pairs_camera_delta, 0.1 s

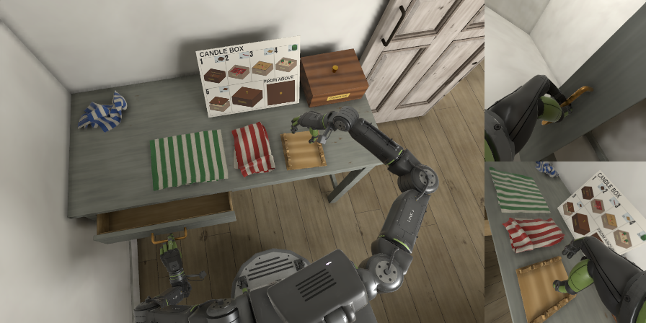R 235 -102 1197, -6 45 89, -77 -59 25, 60, tips 15 9 124, 24 84 125, 6 84 125, -10 40 66, -22 39 60. L -300 317 1306, -31 -77 55, 0 58 81, 0, tips 16 -39 124, 17 -48 124, 6 -42 120, -10 -43 56, -22 -42 50. Base. Camera 2052, -2 -36 -93

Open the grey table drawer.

R: position x=+0 y=+0 z=+0 grip=+1 thumb thumb_x=+0 thumb_y=+0 thumb_z=+0 index index_x=+0 index_y=+0 index_z=+0 middle middle_x=+0 middle_y=+0 middle_z=+0 ring ring_x=+0 ring_y=+0 ring_z=+0 little little_x=+0 little_y=+0 little_z=+0 | L: position x=+4 y=+21 z=-10 rotation rx=-0.2 ry=+0.0 rz=+0.1 thumb thumb_x=+4 thumb_y=-29 thumb_z=-13 index index_x=+3 index_y=+13 index_z=-6 middle middle_x=-1 middle_y=+1 middle_z=-2 ring ring_x=+0 ring_y=+0 ring_z=+0 little little_x=+1 little_y=+0 little_z=+0 | base forward=+0 left=+0 turn_left=+0.0
